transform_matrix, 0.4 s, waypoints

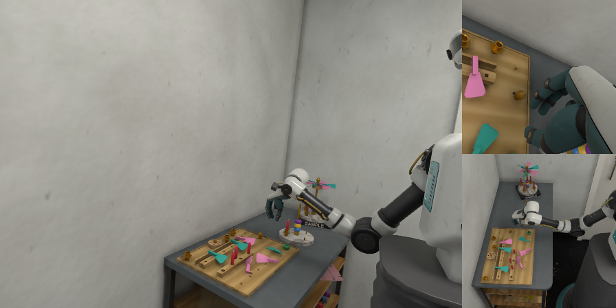R 537 -372 149, -3 -5 -100, 86 -51 0, 22, tips 15 28 124, 23 65 125, 6 65 126, -10 40 66, -21 39 59. Base. Camera 206 744 545, 45 -88 -12, -88 -46 9
matrix: 0.507 0.862 -0.026 0.537 0.860 -0.508 -0.048 -0.372 -0.055 0.002 -0.999 0.149; gripper: 0.022; thumb: 0.015 0.028 0.124; index: 0.023 0.065 0.125; middle: 0.006 0.065 0.126; ring: -0.010 0.040 0.066; little: -0.021 0.039 0.059
base: 0.000 0.000 0.000

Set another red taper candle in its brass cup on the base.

matrix: 0.066 0.998 -0.009 0.549 0.994 -0.067 -0.084 -0.321 -0.085 -0.004 -0.996 0.145; thumb: 0.015 0.029 0.124
